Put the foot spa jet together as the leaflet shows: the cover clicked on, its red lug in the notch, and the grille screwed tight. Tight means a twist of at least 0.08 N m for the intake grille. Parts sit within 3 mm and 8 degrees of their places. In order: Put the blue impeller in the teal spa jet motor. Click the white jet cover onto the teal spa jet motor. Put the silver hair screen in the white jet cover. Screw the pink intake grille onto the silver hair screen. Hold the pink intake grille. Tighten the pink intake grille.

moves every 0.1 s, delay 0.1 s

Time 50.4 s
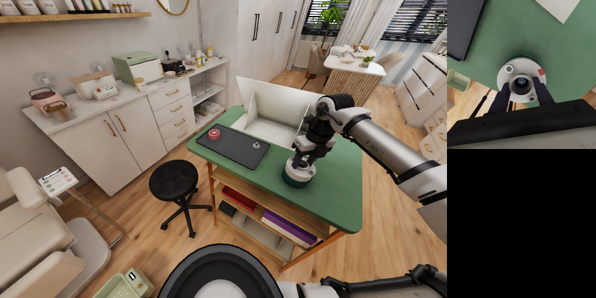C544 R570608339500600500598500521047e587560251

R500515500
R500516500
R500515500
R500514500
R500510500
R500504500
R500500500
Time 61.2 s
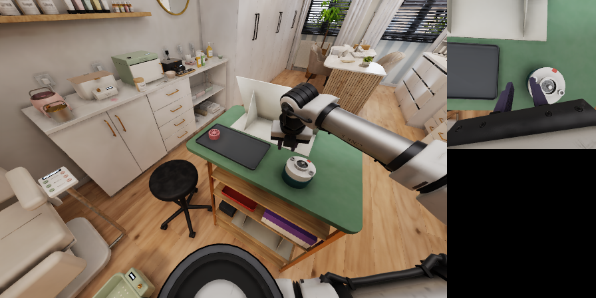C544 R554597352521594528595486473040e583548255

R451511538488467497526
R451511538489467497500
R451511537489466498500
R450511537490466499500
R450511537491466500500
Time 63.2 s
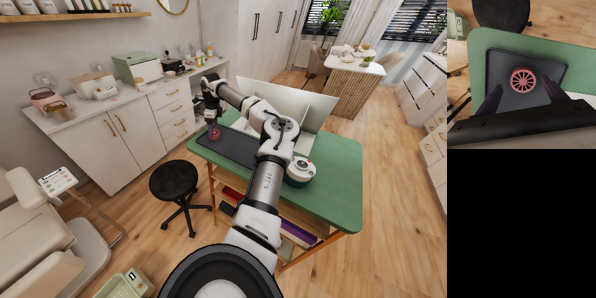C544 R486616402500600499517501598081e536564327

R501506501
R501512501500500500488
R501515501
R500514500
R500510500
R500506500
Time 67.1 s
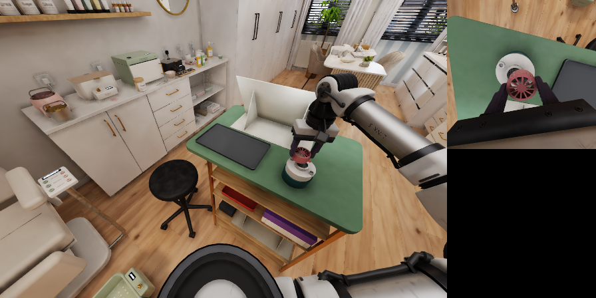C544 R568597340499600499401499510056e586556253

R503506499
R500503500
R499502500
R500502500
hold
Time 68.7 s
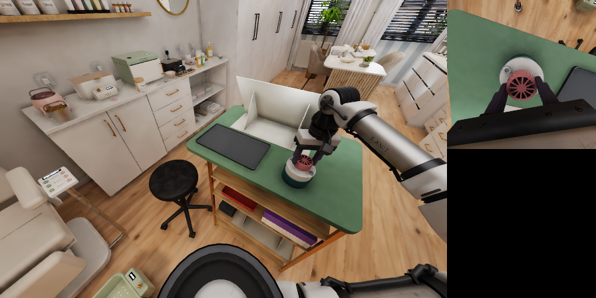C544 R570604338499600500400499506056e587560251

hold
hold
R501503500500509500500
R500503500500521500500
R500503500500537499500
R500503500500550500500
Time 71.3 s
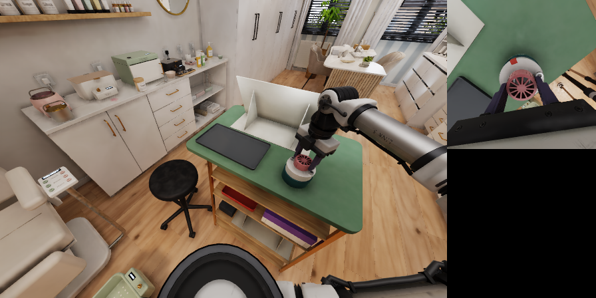C544 R570604339500600499533499406056e584549250

R500503500501560500500e501503499
R500503500500559500500
R500503500500559500500e500501499
R500503500500557500500e501502499
R500503500500546500500
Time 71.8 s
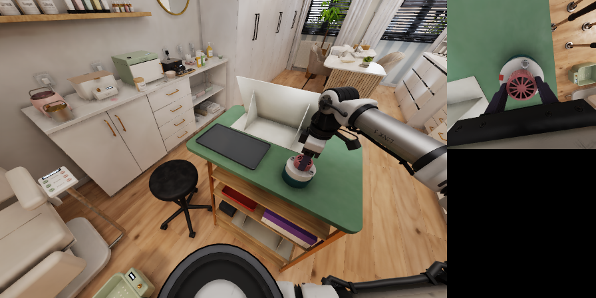C544 R571604339499600499435499424056e584548249

R500503500500532499500
R500503501500517499500
hold
hold
hold
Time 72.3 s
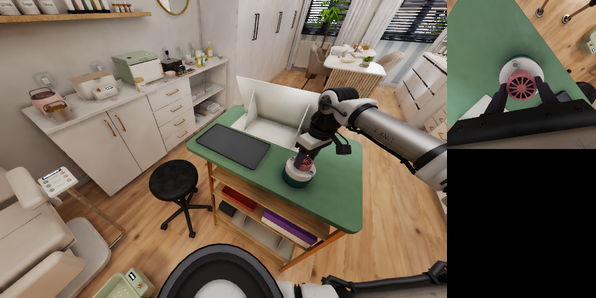C544 R570604338499600499411499454056e583546249

R500503501500500500511
hold
hold
hold
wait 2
R500500500500489500500
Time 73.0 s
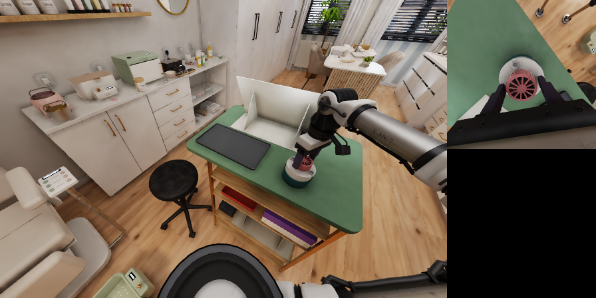C544 R570605339499600499411499454067e583546249

R500499500500469500500
R500499500500453500500
R500498500500445500500e507519501
R500499500500442500500
R499499500500441500500
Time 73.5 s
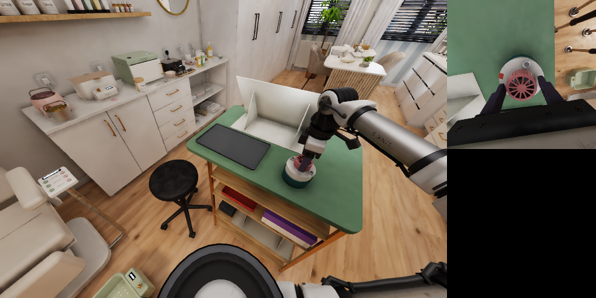C544 R570604339499600499459499409067e585551250

R499500500500441500500
R500499500500441500500
R500500500500441500500
R500500500500441500500e502509501
R500501500500442500500e500500500
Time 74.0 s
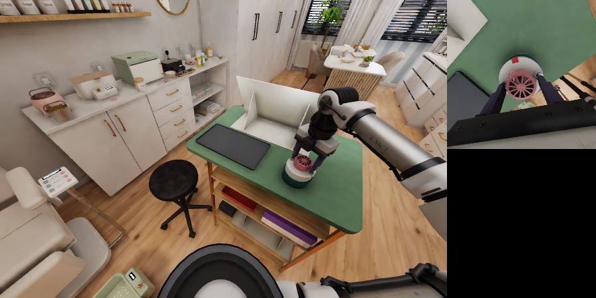C544 R570604339500600500559500419067e587559251

R500500500500442500500
R500500500500441500500e500500500
R500500500500441500500e499497499
R500500500500441500500
R500500500500441500500e501505502
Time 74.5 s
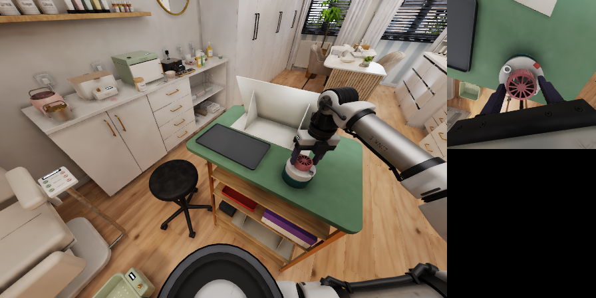C544 R570604338500600499600500510067e587559251

R500501501500441500500e500499500
R500500500500441500500
R500500499500441500500e500501500
R500500500500441500500e499495499
R500500500500443500500
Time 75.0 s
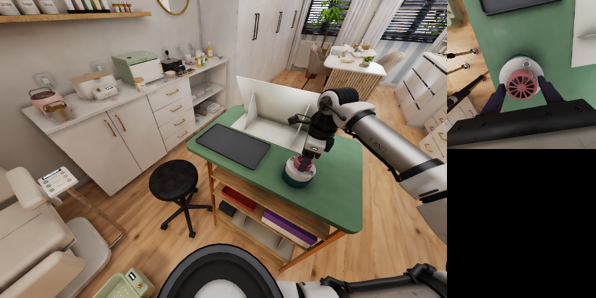C544 R570604339499600500541500591067e587560251

R500499500500446500500
R500501500500458500500
R500500500500478500500
hold
hold
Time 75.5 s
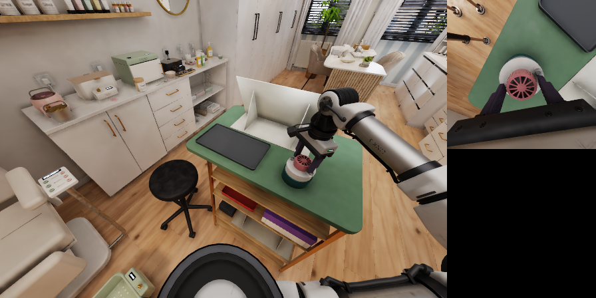C544 R570604339499600500474500597067e588562251

R500500500500501500460
R500500500500501500460
R500500500500500500460
hold
R500500500500500500460
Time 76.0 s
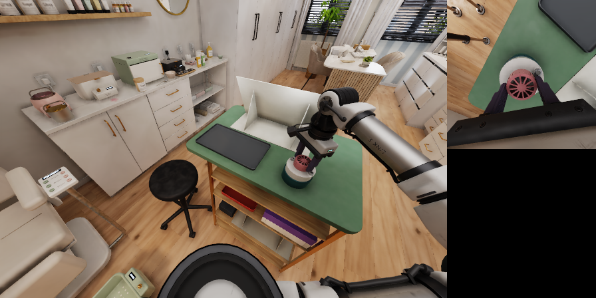C544 R570604339499600500474500597056e588562251

R500500500500500500490
R500501500500510500490
R500501500500527500490
R500502500500543500500
R500502500500553500500
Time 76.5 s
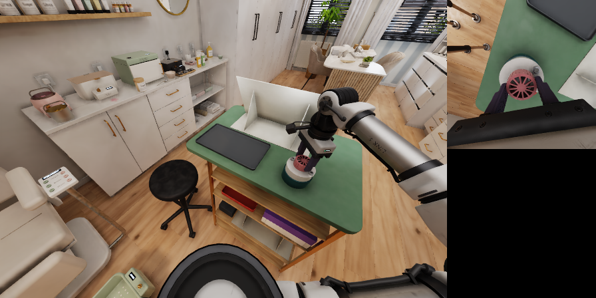C544 R570604339499600500499500600056e588561251

R500502500500557500500e496484496
R500503500500559500500
R500503500500559500500
R500503500500559500500
R500503500500559500500
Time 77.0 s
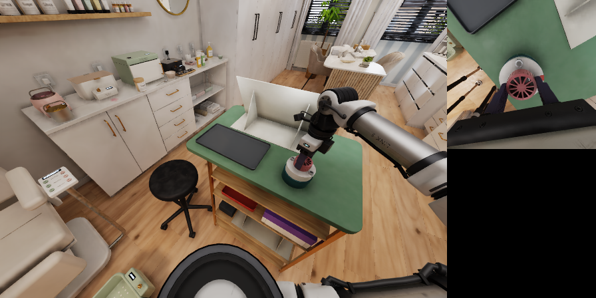C544 R570604339500600500584500554056e586553250

R500503500500559500500e498494498
R500503500500559500500e500499499
R500503500500559500500
R500503500500559500500e500500499
R500503500500559500500
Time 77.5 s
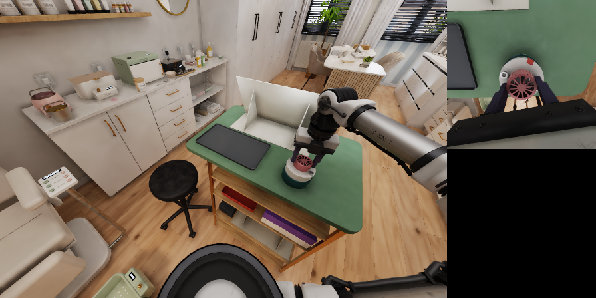C544 R570604339500600500589500454056e584549250

R499503500500559500500e502506500
R499503500500559500500e502504499
R499503500500558500500
R499503500500558500500e501502499
R499503500500559500500
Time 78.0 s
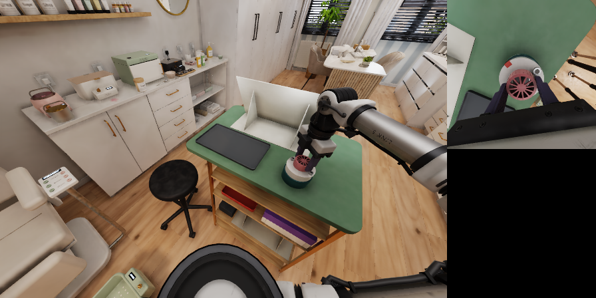C544 R570604339500600499506499400056e584548250

R499503500500559500500e502506500
R499503500501556500500e501504499
R499503500500551500500
R499503500500538500500
R499503501500519500500
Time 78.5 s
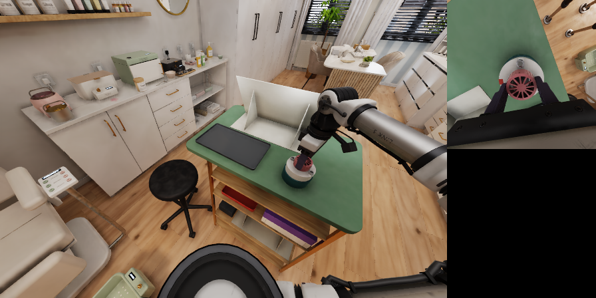C544 R570604339499600499421499439056e584548250

hold
hold
R500503501500500500511
hold
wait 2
R499501500
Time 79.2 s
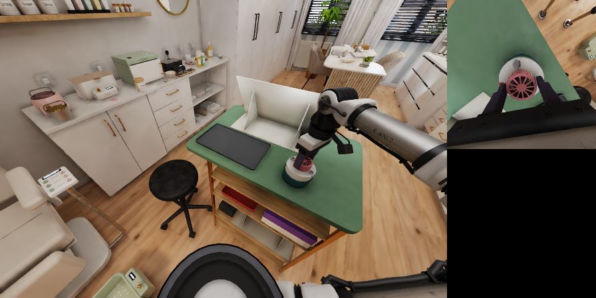C544 R570605339499600499415499447067e583546250

hold
R500499500501496500500
R501500500501479500500
R500500500500460500500e506515501
R500499500500448500500
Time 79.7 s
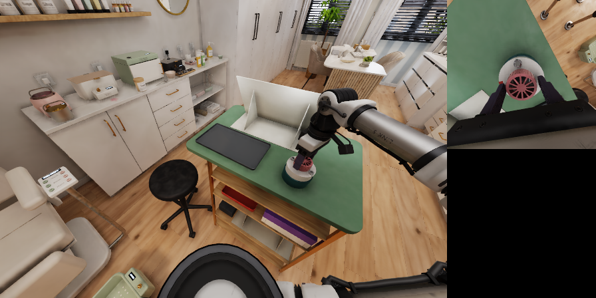C544 R570605339499600500422499438067e584547249

R500499500500444500500
R500499500500442500500
R500499500500441500500
R500500500500441500500
R500500500500441499500
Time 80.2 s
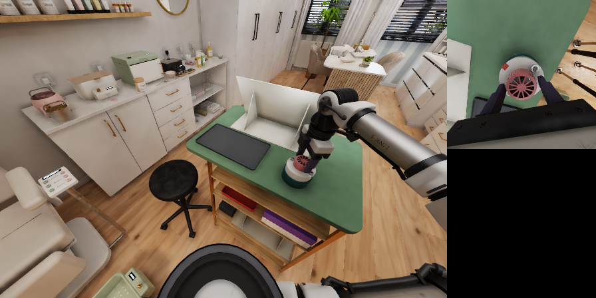C544 R570604339499600500509500400067e586556250

R500500500500441499500
R500500500500441500500e500501500
R500500500500441500500
R500500500500441500500
R500500500500441500500e500499500
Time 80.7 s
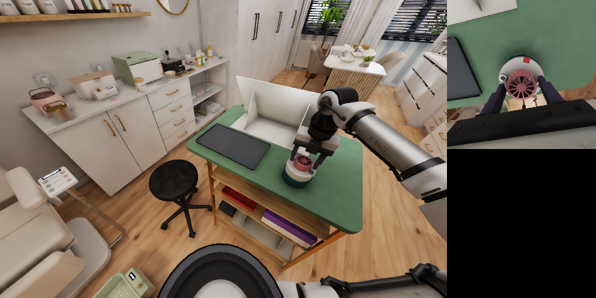C544 R570604339500600500590500457067e587559251

R500500500500441500500
R500500499500442500500
R499501500500441500500e500500500
R500500501500441500500e498492500
R500499500500441500500
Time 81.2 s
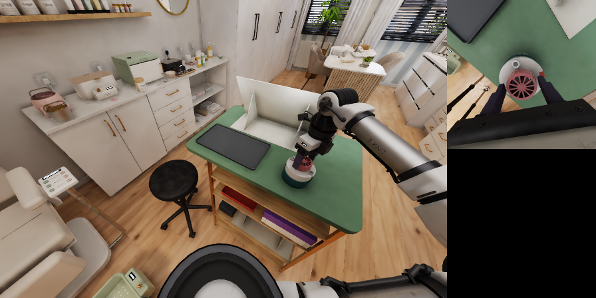C544 R570605339499600500582501557067e587561251

R500500500500442500500e500500500
R500501500500442500500e499496500
R500500500500444500500
R500500500500449500500
R500500500500468500500
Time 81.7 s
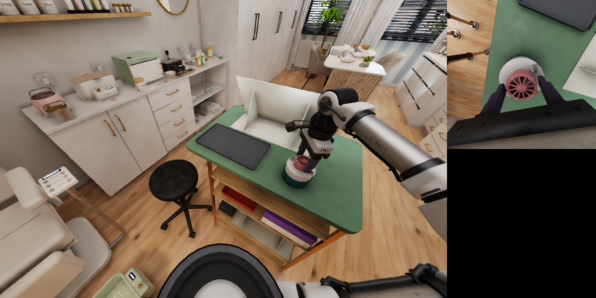C544 R570604339499600500494500600067e587560251

hold
R500500500500498500500
R500500500500500500460
R500500500500500500460
R500500500500500500460
